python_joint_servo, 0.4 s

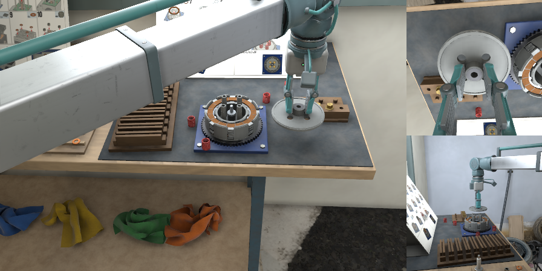R joints 48 90 203 204 0 -90 134, 630 -644 97, 0 0 -100, 3 100 0, 25. Torso joints 640. Base. Camera -12 -528 581, 74 10 -66, 9 -99 -5
arm.servo_j([0.837, 1.568, 0.203, 0.204, -0.004, -1.566, 2.331])
arm.gripper.move(0.025)
torso.move(0.640)
base.move(0.000, 0.000, 0.000)

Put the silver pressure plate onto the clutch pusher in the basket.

arm.servo_j([0.735, 1.606, 0.176, 0.177, 0.004, -1.602, 2.402])
arm.gripper.move(0.000)
